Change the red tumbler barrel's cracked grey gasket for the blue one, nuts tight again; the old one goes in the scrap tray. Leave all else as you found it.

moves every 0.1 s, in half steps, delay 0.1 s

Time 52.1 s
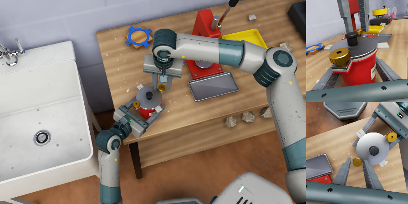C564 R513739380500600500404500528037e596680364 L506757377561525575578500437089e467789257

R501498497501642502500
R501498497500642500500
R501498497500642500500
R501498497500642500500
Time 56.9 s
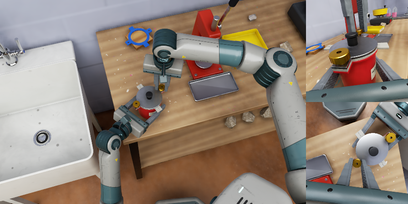C564 R513739379500600500400500508025e596681364 L506757377560525576578500438089e468790257

R503500501502358499500
R503500501502358499500
R503500501500384500500
R503500501500428500500
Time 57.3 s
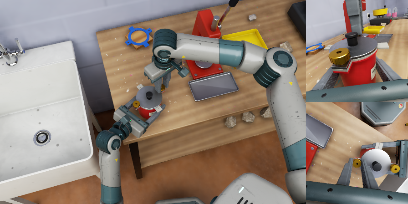C564 R513739379500600500427500431025e596681364 L506757377560525576578500438089e468790257

hold
hold
hold
hold
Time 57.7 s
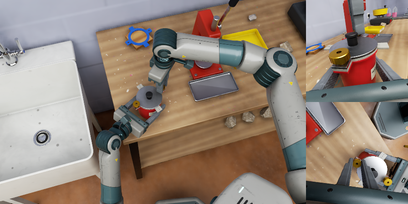C564 R513739379500600499452500412025e596681364 L506757377560525576578500438089e468790257

R502500499502500499512
hold
hold
hold
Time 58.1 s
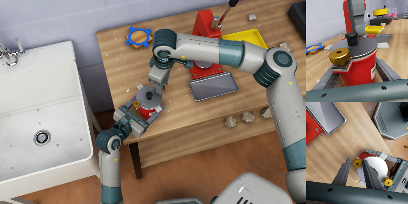C564 R513739380500600500453500412037e596681364 L506757377560525576578500438089e468790257

R501498497500508500500
R501498497501548502500
R502498499501592502500
R504498498500624500500
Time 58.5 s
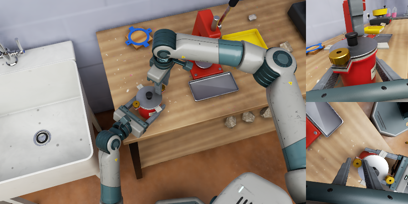C564 R513739380500600500440500420037e596681364 L506757377560525576578500438089e468790257

R504498498500636500500
R501498497500640500500
R501498497501642502500
R501498497501642502500
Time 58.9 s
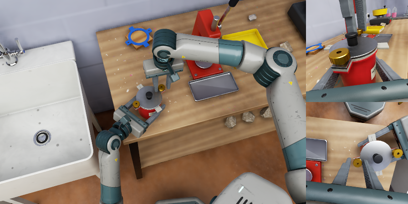C564 R513739380500600500401501486037e596681364 L506757377560525576578500438089e468790257

R504498498501642502500
R502498499498642501500
R501498497498642501500
R501498497500642500500
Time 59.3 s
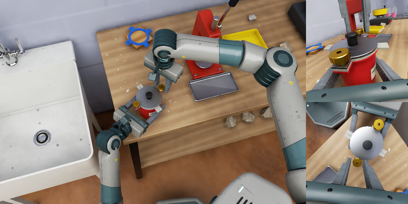C564 R513739380500600500423500564037e596680364 L506757377560525576578500438089e468790257

R501498497500642500500
R503496496501642502500
R504498498501642502500
R504498498500642500500e500506500
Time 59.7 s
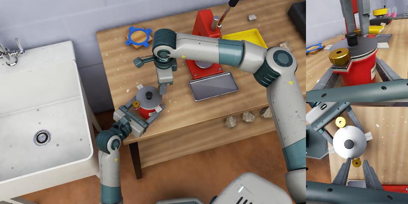C564 R513739380500600500497500600037e596680364 L506757377560525576578500438089e468790257

R502498499500642500500
R501498497500642500500
R501498497500642500500
R501498497500642500500
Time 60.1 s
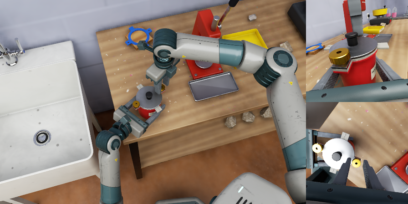C564 R513739380500600500572500569037e596681364 L506757377560525576578500438089e468790257

R502498499500642500500
R502498499500642500500
R503498496500642500500
R503498496500642500500
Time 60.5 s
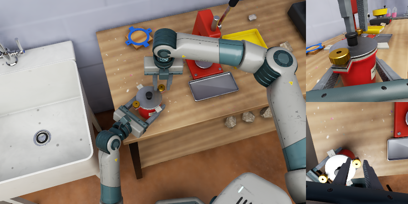C564 R513739380500600500600500493037e596680364 L506757377560525576578500438089e468790257

R503498496500642500500e500506500
R501498497500642500500
R502498499500634500500
R502498499500594500500
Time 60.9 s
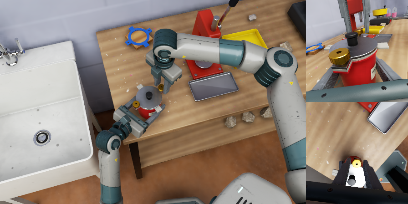C564 R513739380500600500554500416037e596681364 L506757377560525576578500438089e468790257

R502498499500550500500
hold
R501498497500504500463
hold
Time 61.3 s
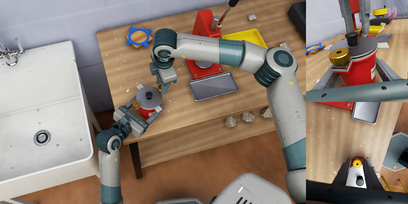C564 R513739380500600500534500406037e596680364 L506757377560525576578500438089e468790257

hold
hold
R502498499500492500500
R502498499500454500500
R502498499502410499500
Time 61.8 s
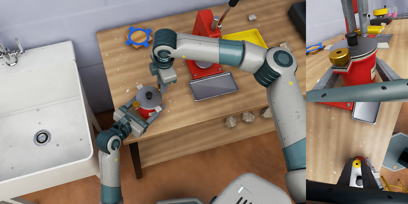C564 R513739380500600500535500406024e596680364 L506757377560525576579500438089e468790257

R504498498502378499500
R503498496500364500500
R503498496500360500500
R503498496500358500500
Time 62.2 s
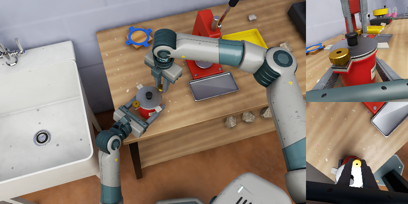C564 R513739380500600500582500443024e596680364 L506757377560525576578500438089e468790257

R504498498500358500500
R504498498500358500500
R504498498500358500500
R504498498500358500500
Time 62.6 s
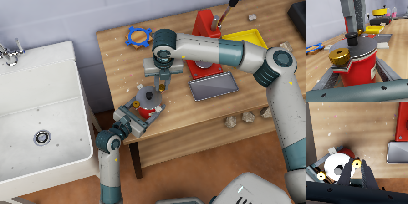C564 R512739380500600500597500523024e596681364 L506757377560525576578500438089e468790258

R504498498500358500500
R505498497500358500500
R506498499502358499500
R506498499502358499500
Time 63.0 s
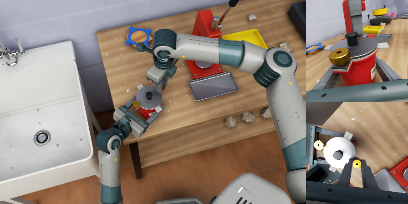C564 R512739379500600500548500588024e596681364 L506757377560525576578500438089e468790258

R504498500502358499500
R504498500502358499500
R504498500502358499500
R505498502502358499500
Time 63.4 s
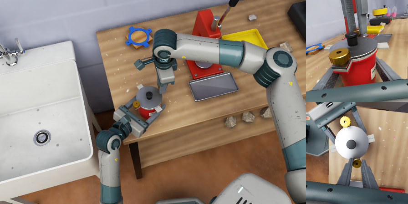C564 R512739379499600500467500594024e596681364 L506757377560526576578500438089e468790258

R505498502502358499500
R505498502502358499500
R505498502502358499500
R504498503502358499500
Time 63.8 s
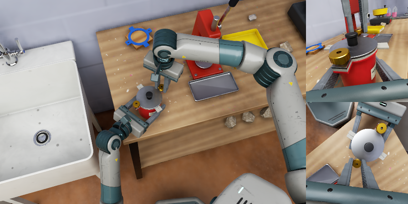C564 R512739379499600500408500538024e596681364 L506757377560526576578500438089e468790258

R504498503502358499500
R504500503502360499500
R503500501502360499500
R503500501502366499500
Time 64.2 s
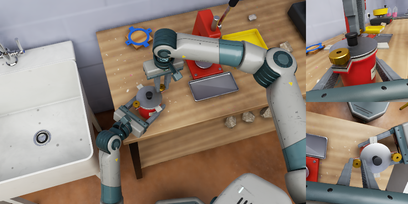C564 R513739379500600499410500457024e596681364 L506757377560526576579500438089e468790258

R503500501502404499500
R503500501502448499500
hold
hold
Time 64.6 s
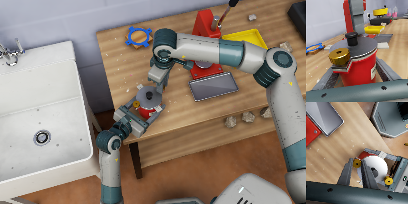C564 R513739379500600499451500413024e596681364 L506757377560525576579500438089e468790258

hold
hold
R501500502503502501513
hold
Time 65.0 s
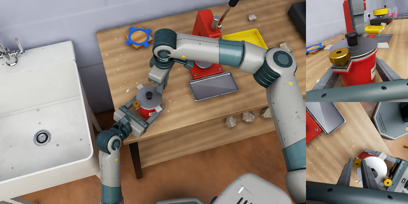C564 R513739379500600500453500412024e596681364 L506757377560525576579500438089e468790257

hold
R501498497500500500500
R503496496500524500500
R503496496500570500500
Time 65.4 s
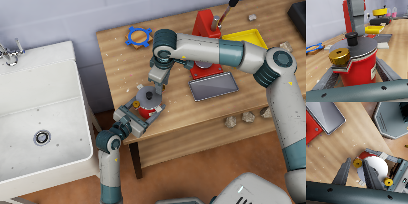C564 R513739380500600500452500412037e596681364 L506757377560525576578500438089e468790258

R501498497500610500500
R501498497500632500500
R501498497500640500500
R502498499500642500500
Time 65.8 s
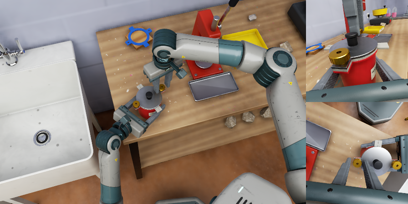C564 R513739380500600500410500456037e596681364 L506757377560525576578500438089e468790258

R504498498501642502500
R504498498501642502500
R503498496501642502500
R501498497500642500500
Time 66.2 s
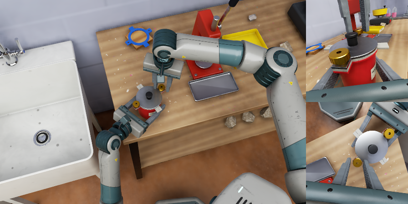C564 R513739380500600500407500538037e596680364 L506757377560525576578500438089e468790257

R501498497500642500500
R502498499500642500500
R502498499501642502500
R502498499501642502500e498512501
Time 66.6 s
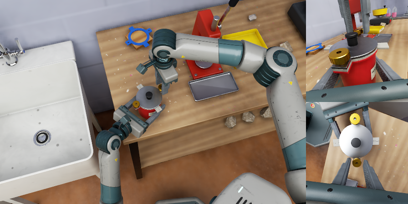C564 R513739380501600500466500594037e596680364 L506757377560525576578500438089e468790258

R501498497501642502500
R503498496500642500500
R503498496500642500500
R501498497500642500500
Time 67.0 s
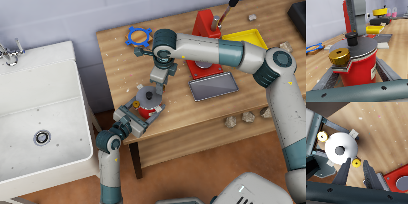C564 R513739380500600500547500588037e596681364 L506757377560525576578500438089e468789257

R501498497501640502500
R501498497501640502500
R504498498500642500500
R504498498500642500500
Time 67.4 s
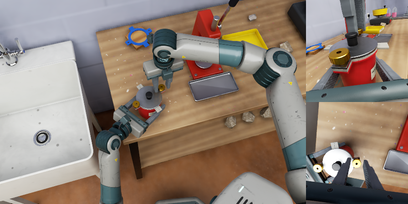C564 R513739380500600500597500525037e596681364 L506757377560525576578500438089e468789257

R502498499500642500500
R501498497500642500500
R501498497500642500500
R503498496500642500500
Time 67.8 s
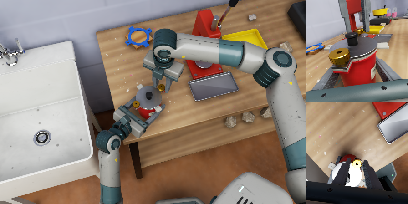C564 R513739380500600500583500444037e596681364 L506757377560525576578500438089e468789257

R504498498500616500500
R504498498500572500500
R502498499500532500500
hold
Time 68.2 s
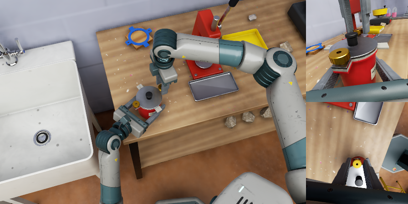C564 R513739380500600500536500407037e596681364 L506757377560525576578500438089e468789257

R501498497500502500463
hold
hold
hold
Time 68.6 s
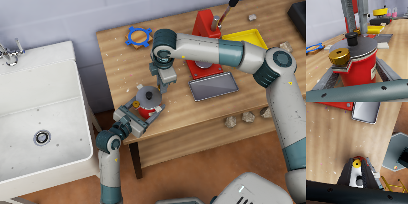C564 R513739380500600500534500406024e596681364 L506757377560525576578500438089e468789257

R502498499500476500500
R502498499500430500500
R502498499500390500500
R504498498500368500500
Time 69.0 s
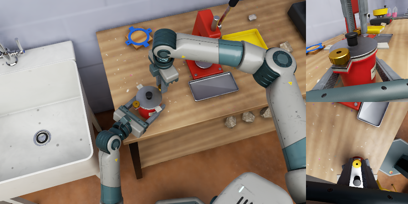C564 R513739380500600500554500416024e596681364 L506757377560525576579500438089e468789257

R503498496500362500500
R503498496500358500500
R503498496500358500500
R504498498500358500500
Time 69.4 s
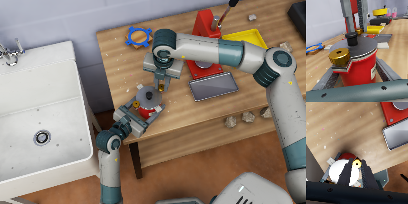C564 R513739380500600500598500482024e596681364 L506757377560525576578500438089e468789257

R504498498500358500500
R504498498500358500500
R504498498500358500500
R505498497500358500500
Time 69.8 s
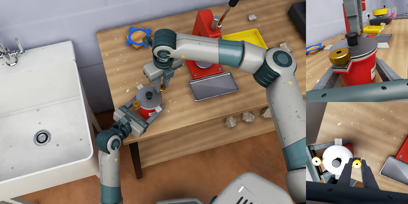C564 R512739380500600500573500569024e596681364 L506757377560525576578500438089e468789257

R505498497500358500500
R506498499500358500500
R506498499502358499500
R504498500502358499500
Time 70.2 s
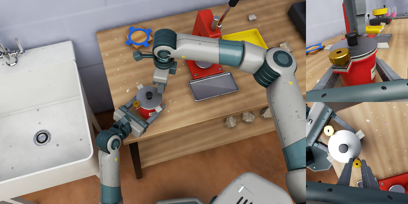C564 R512739379499600500508500600024e596681364 L506757377560526576578500438089e468789257

R504498500502358499500
R504498500502358499500
R505498502502358499500
R505498502502358499500
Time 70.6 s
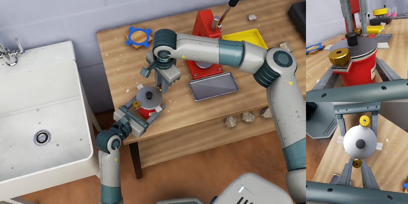C564 R512739379500600500431500572024e596681364 L506757377560526576578500438089e468789257

R505498502502358499500
R505498502502358499500
R504498503502360499500
R504498503502360499500
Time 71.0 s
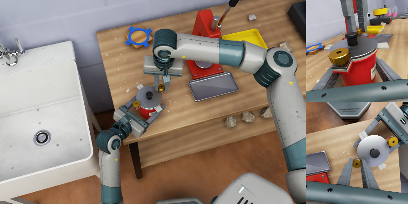C564 R513739379500600499400500497024e596681364 L506757377560526576578500438089e468789257

R503498501502358499500
R503498501503358501500
R503500501503382501500
R503500501502428499500
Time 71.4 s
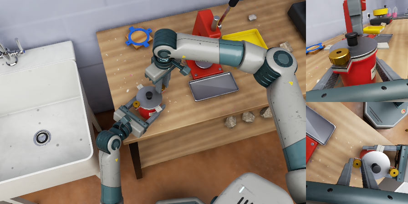C564 R513739379500600500434500425024e596681364 L506757377560525576579500438089e468789257

R501500502502468499500
hold
hold
hold
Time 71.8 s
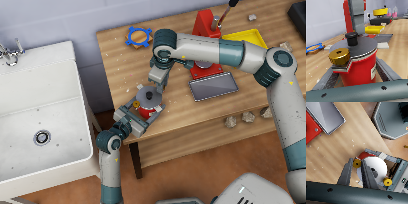C564 R513739379500600500453500412024e596681364 L506757377560525576579500438089e468789257

R502500499500502500512
hold
R502498499
R502496499503500501500
R502496499503508501500
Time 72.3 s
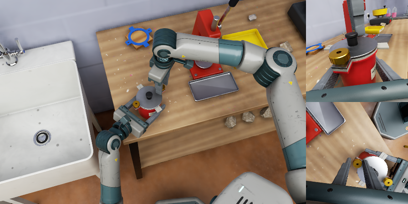C564 R513739380500600499452499412036e596681364 L506757377560525576578500438089e468789257

R501498497500546500500
R501498497500590500500
R501498497500624500500
R504498498500636500500
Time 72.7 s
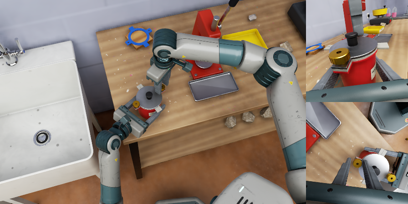C564 R513739380500600500434500425036e596681364 L506757377560525576578500438089e468789257

R504498498500640500500
R504498498500642500500
R501498497500642500500
R501498497501642502500
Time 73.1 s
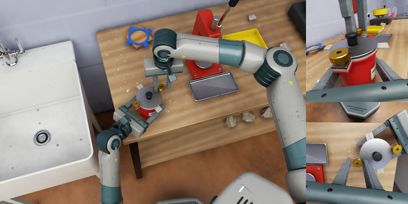C564 R513739380500600500400500496036e596680364 L506757377560525576578500438089e468789257

R501498497501642502500
R502498499501642502500
R502498499500642500500
R501498497500642500500e496508500
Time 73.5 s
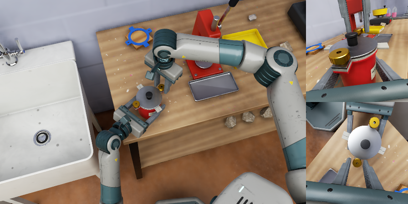C564 R513739380500600500430500572036e596680364 L506757377560525576578500438089e468789257

R501498497500642500500
R503498496501642502500
R504498498501642502500
R504498498500642500500
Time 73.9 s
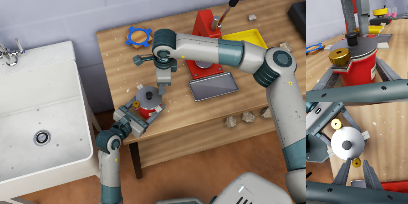C564 R513739380500600500507500600036e596681364 L506757377560525576578500438089e468789257

R501498497500642500500
R501498497500634500500
R501498497500596500500
hold
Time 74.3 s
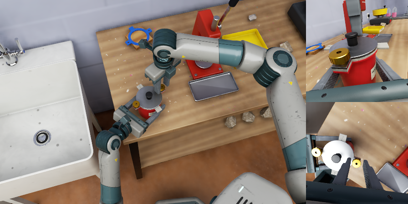C564 R513739380500600500578500562036e596681364 L506757377560525576578500438089e468789257

hold
R502498499500504500463
hold
hold
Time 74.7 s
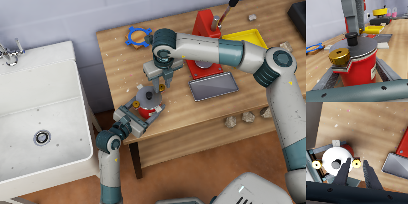C564 R513739380500600500590500544028e596681364 L506757377560525576578500438089e468789257

R504498498
R504498498503492501500
R504498498502454499500
R504498498500410500500
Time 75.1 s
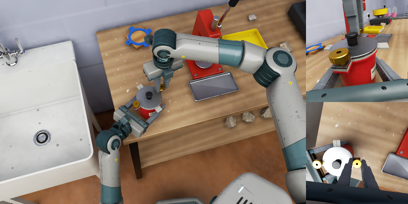C564 R512739379500600500589500546025e596681364 L506757377560525576578500438089e468789257

R504498498500376500500
R504498498500362500500
R504498500500358500500
R504498500500358500500
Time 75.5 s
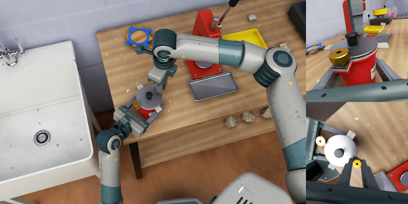C564 R512739379500600500539500592025e596681364 L506757377560525576578500438089e468789257

R504498500500358500500
R504498500502356499500
R504498500502356499500
R504498500502356499500
